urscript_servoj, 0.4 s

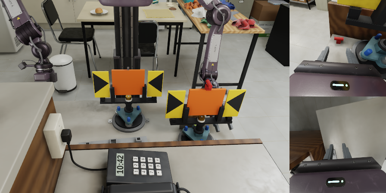R joints 7 77 -50 112 -31 -32 8, 378 -341 172, 34 0 -94, -94 0 -34, 28. L joints 13 46 -84 55 44 -12 -94, 450 436 43, 85 15 -50, 18 -98 0, 56. Torso joints 931. Base. Camera 1193 -2 764, -81 7 -58, 7 100 3
servoj([0.1172, 1.3396, -0.8666, 1.9551, -0.5416, -0.5647, 0.1481]) # right
rq_move(190) # right
servoj([0.2217, 0.8107, -1.4668, 0.9556, 0.7686, -0.2086, -1.6376]) # left
rq_move(125) # left
set_torso([0.931])
set_base([0.000, 0.000, 0.0000])

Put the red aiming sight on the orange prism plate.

servoj([0.1167, 1.3405, -0.8668, 1.9559, -0.5409, -0.5648, 0.1483]) # right
servoj([0.3042, 0.6947, -1.4384, 0.7435, 0.6663, -0.1257, -1.5948]) # left
set_base([0.000, 0.000, 0.0002])
